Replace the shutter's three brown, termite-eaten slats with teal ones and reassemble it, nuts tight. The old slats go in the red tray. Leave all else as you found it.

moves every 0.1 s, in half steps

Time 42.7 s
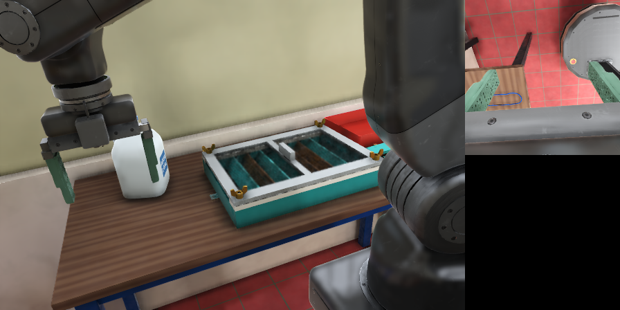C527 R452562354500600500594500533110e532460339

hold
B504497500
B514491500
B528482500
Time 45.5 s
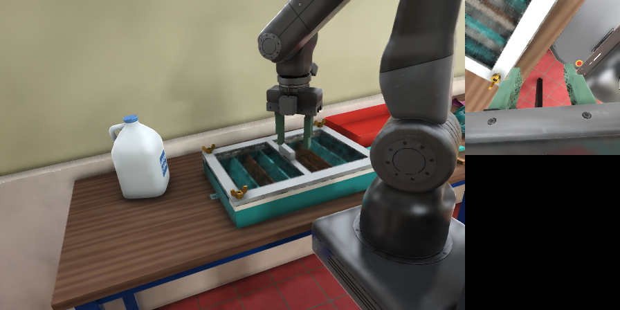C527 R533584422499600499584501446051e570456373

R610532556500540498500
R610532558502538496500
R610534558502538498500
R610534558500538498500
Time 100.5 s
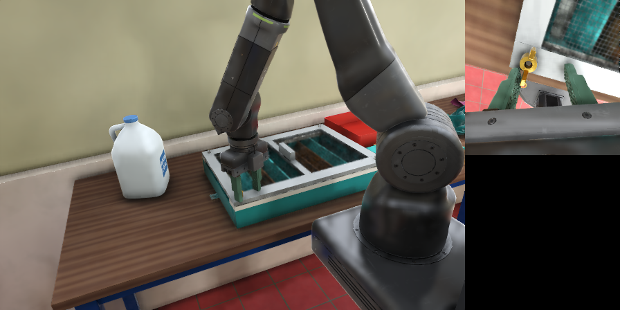C527 R502613419500600501573500569052e523469392

R535500517500476500500
R528502534500476500500
R515502541500478500500
R493500544500478500500
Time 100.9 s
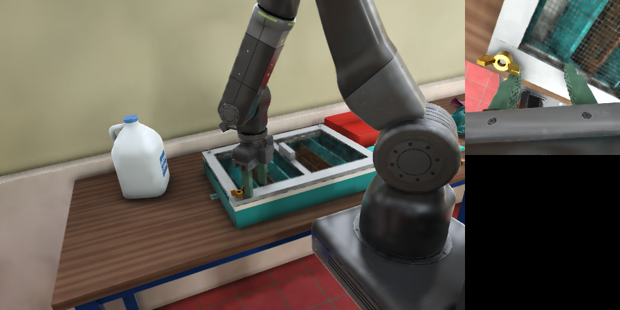C527 R506614426499600500559500580052e526469396

R469500542500478500500
R451500535500478500500
R446500522500478500500
R454500499502478500500
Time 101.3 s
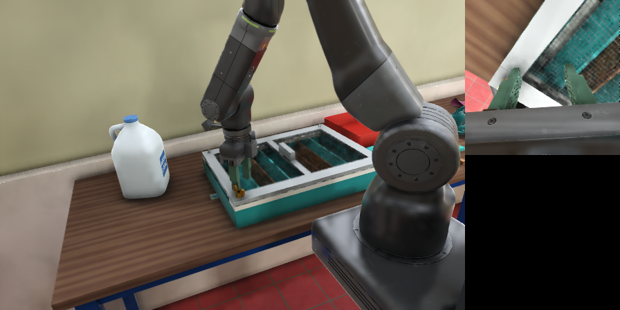C527 R496613432500600500545500589052e522472400

R464500475502476500500
R477500462500476500500
R489500459500478500500
R513500465500478500500
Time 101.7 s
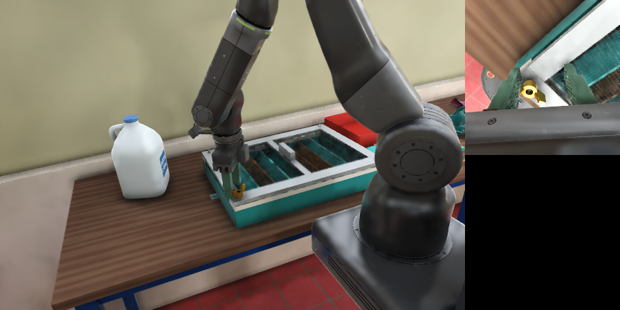C527 R492613424500600501528499596052e520472395

R534500474500478500500
R547500487500478500500
R542502495500478500500
R507502490498486500500
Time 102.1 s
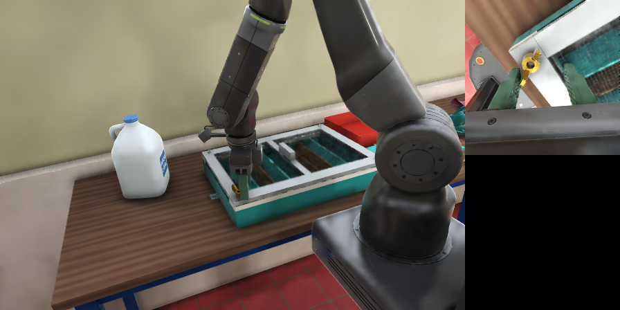C527 R500613422500600500512500599052e523470393

R471502482
R473504486500500500500
R490502495
hold
R500500500500500500460
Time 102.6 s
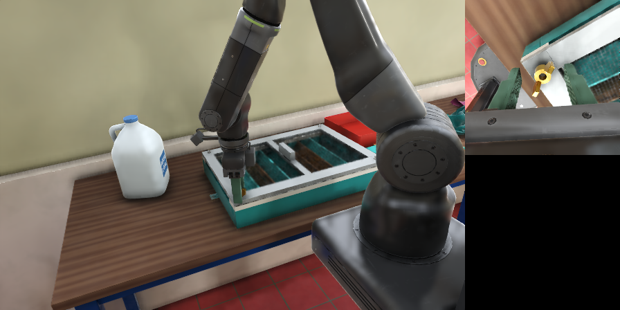C527 R496614419500600500511500599052e521470392

R500502500500500500460
R502502500500500500460
R502500500500500500460
R502500500500500500474
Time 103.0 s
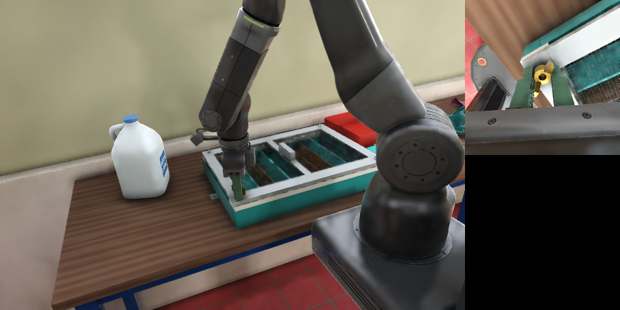C527 R496614419500600500511500599018e521471392

hold
hold
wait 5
R502498500500458500500
R502496500500418500500
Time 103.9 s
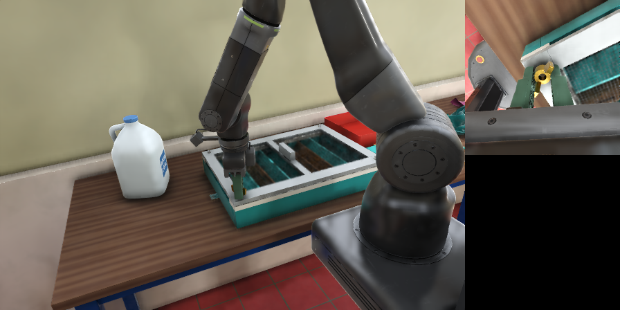C527 R496614419500600500499500600018e521471392

R502496500500404500500
R502494500500408500500
R502494500500442500500
hold
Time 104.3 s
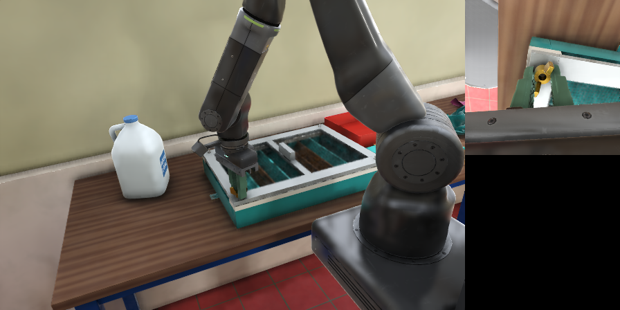C527 R496614419500600500442500581018e521471392

R502494500500496500500
hold
hold
R502494500500474500500
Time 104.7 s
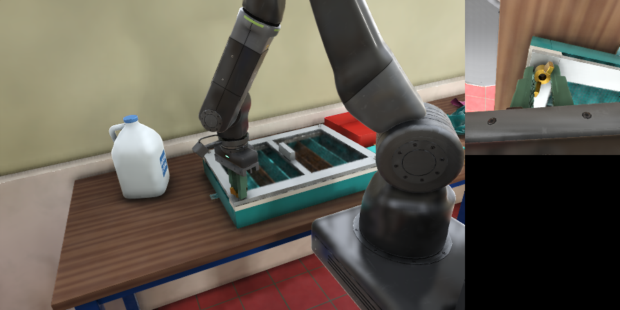C527 R496614419500600500440500580018e521470392

R502494500500446500500
R502494500500436500500
R502494500500438500500
R502496500500462500500
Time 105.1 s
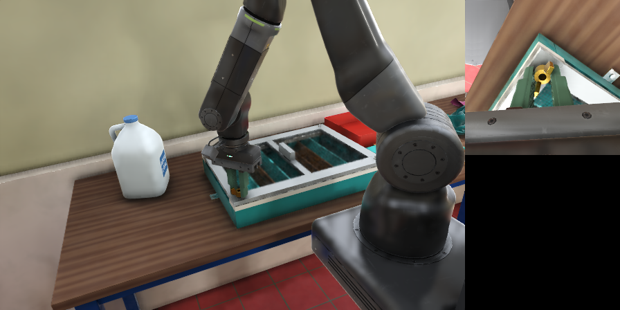C527 R496613419500600500412500547018e522470391

R502500500500486500500
hold
hold
R502492500500502500500
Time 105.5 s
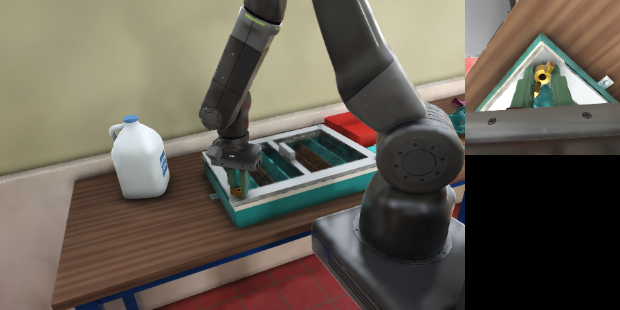C527 R496613419500600500409500541018e522470391

R500484498500504500500
R491480491500516500500
R473480482500530500500
R450486468500544500500
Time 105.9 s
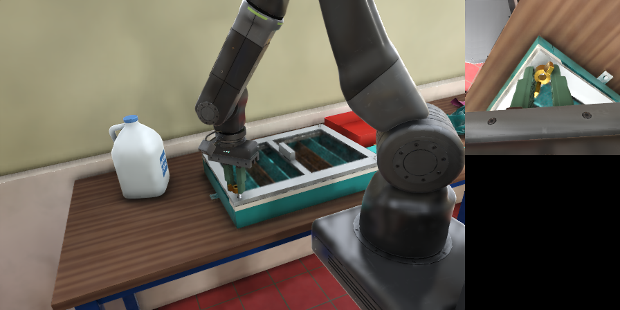C527 R493609418500600500415500552018e524468389

R431498457500556500500
R437522457500560500500
R454544469500562500500
R475572484500564502500
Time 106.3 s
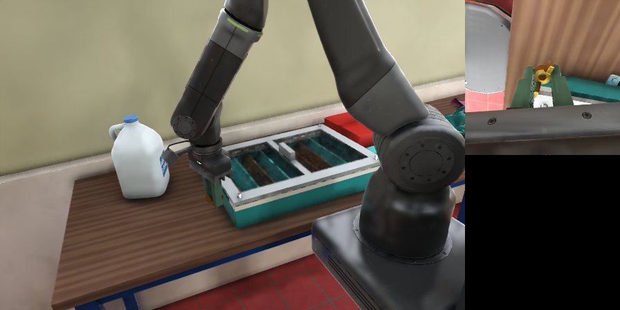C527 R480613409501600501445500584018e515472384

R492592495500564502500
R500584500498554502500
R502564500500540502500
R502542500500522500500
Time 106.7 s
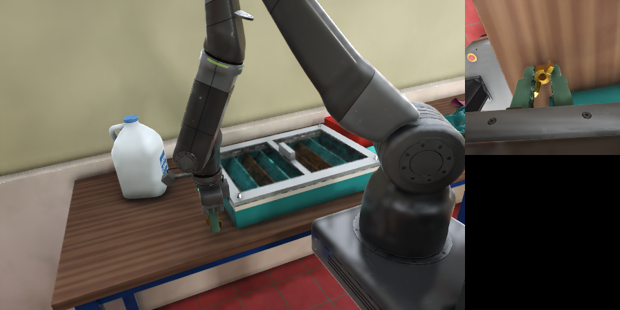C527 R479630409500600500483500599018e500484387

R502528500
R502514500
hold
hold
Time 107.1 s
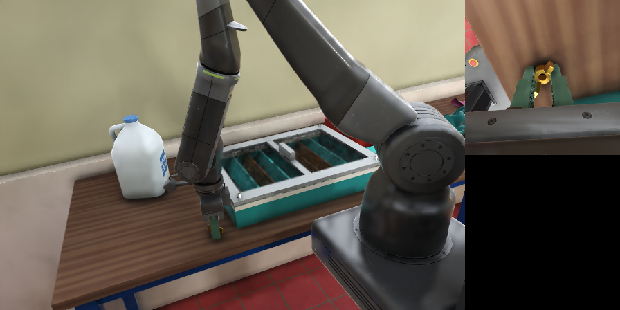C527 R479634408500600500486500599018e497487388

R502500500500500500534
hold
hold
hold
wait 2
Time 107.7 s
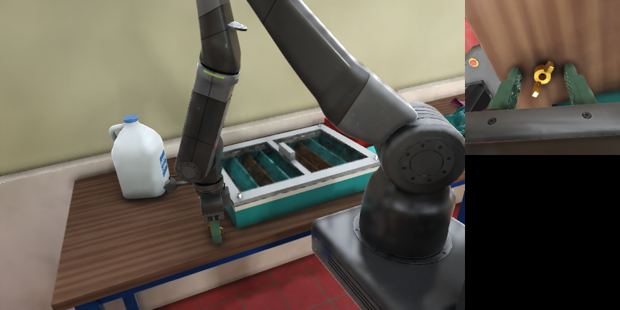C527 R479634408500600500486500599052e497487388

hold
hold
R500474500
R500442500500504500500
R502408500500520500500
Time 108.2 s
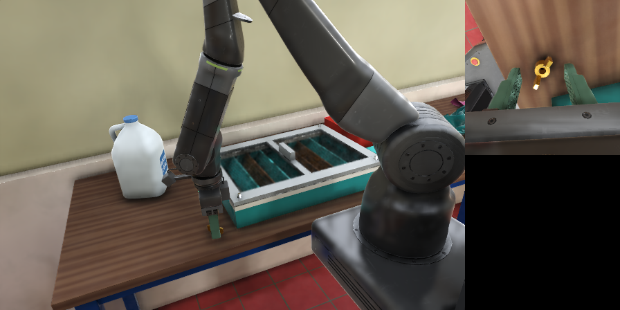C527 R479628408500600500487500599052e502482387

R504388502500538500500
R515396515500546500500
R532422534500546500490
R555456564500546500500
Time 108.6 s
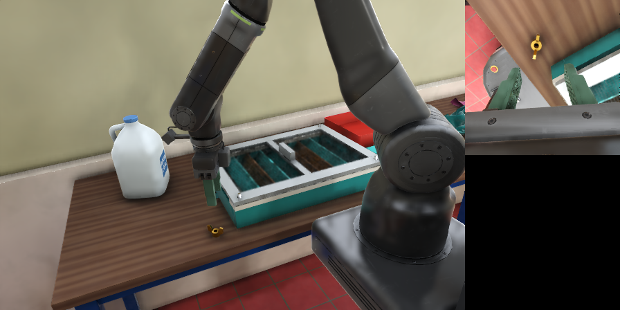C527 R482606412500600500518500598052e522469385

R576484586500548500500
R585500597500550500500
R587502599500548500500
R587502601502548498500
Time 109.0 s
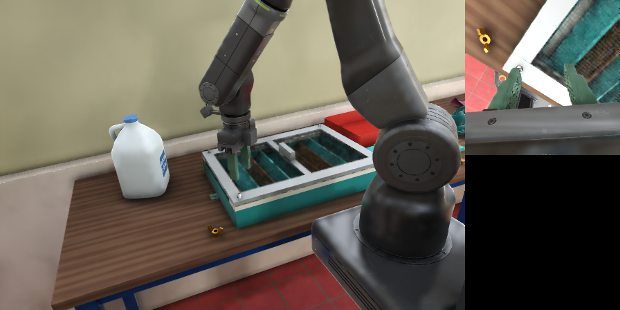C527 R500604432499600499553501585046e531466395

R587502601502548498500
R587502601500548498500
R587502601500548498500
R585504597502548498500
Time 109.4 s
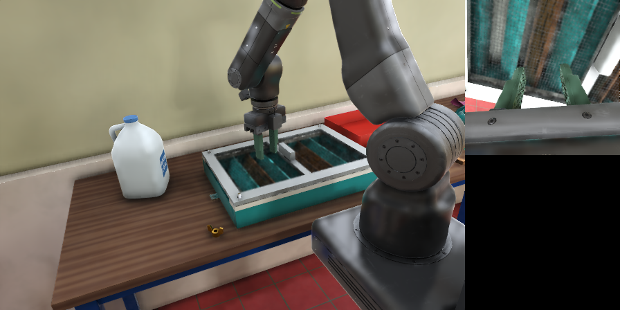C527 R519604454499600499580501560042e539468408

R580506590502544498500
R559514569502538500500
R539526543502528500500
R518532521502516498500
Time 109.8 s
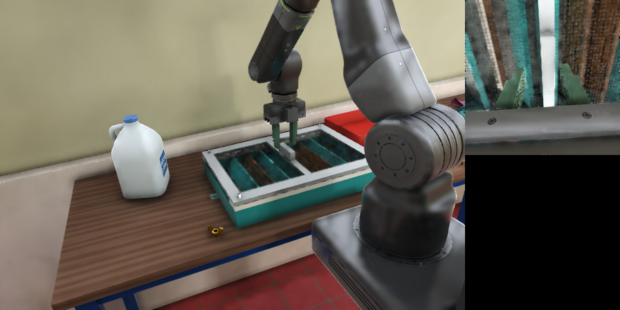C527 R532607469499600500594501535042e543471419

R506534506
R500532500
R500528498500500500460
R500516498500500500460
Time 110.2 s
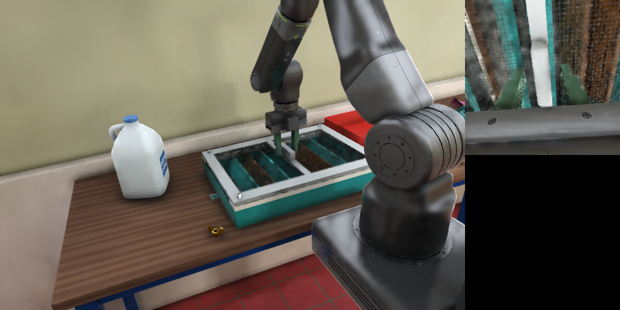C527 R533613470500600500595500533042e540475424

R500506498500500500460
R500500500500500500462
R500500500
hold
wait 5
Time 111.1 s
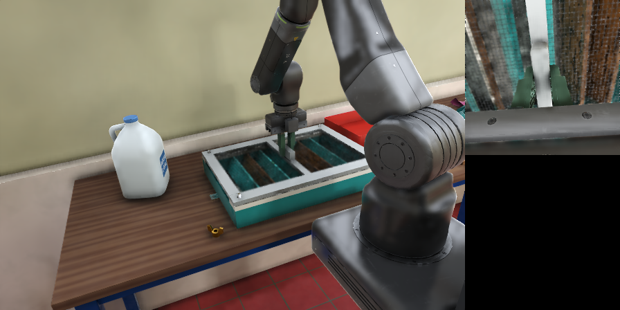C527 R532614470500600500595500533017e540475424

hold
R498500500
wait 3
R500476498
R500452496
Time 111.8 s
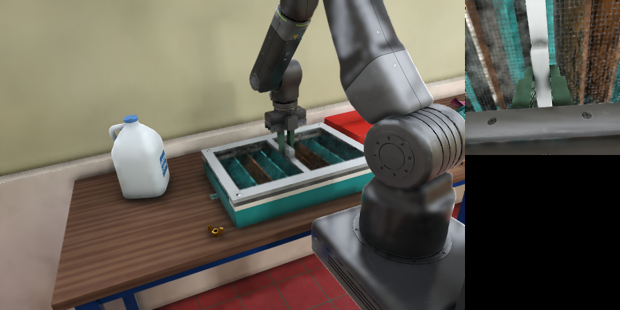C527 R532611470500600500595500533017e541474423

R499450482
R495462462
R491478425
R486492397
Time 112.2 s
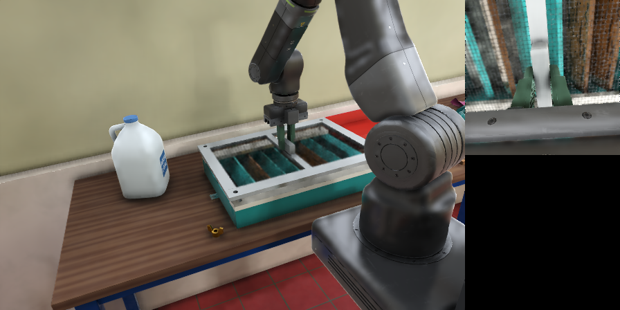C527 R531604458500600500595500532017e544468412

R473498382
R454498384
R429498401
R408500419
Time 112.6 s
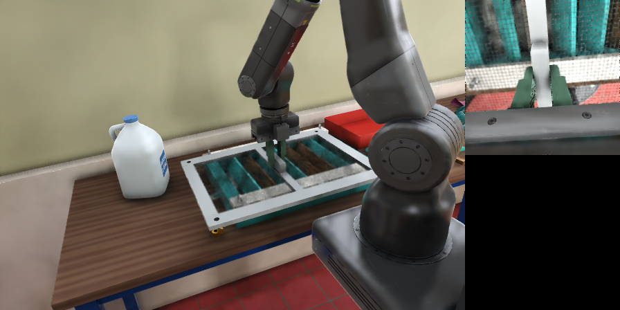C527 R519604435500600501595499532017e540464398

R390500438
R381498451
R375498459
R375498461500498502500
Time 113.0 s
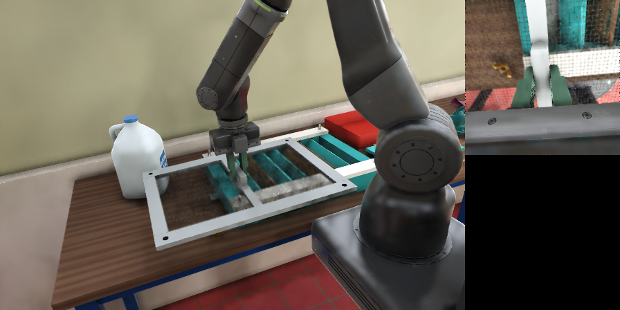C527 R493604424501600500595499532017e529466391

R375498461
R375498461
R375498461
R377498461
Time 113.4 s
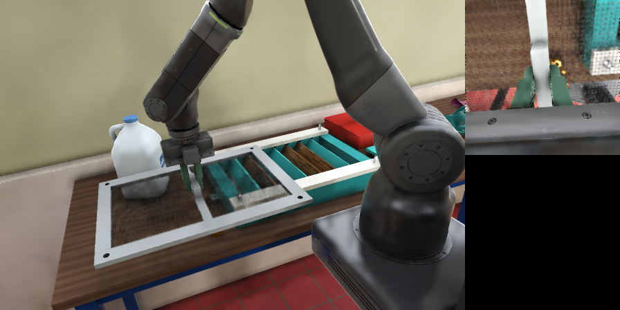C527 R466604415501600500595499533017e517472386

R377498461
R375498459
R375498459
R377498461
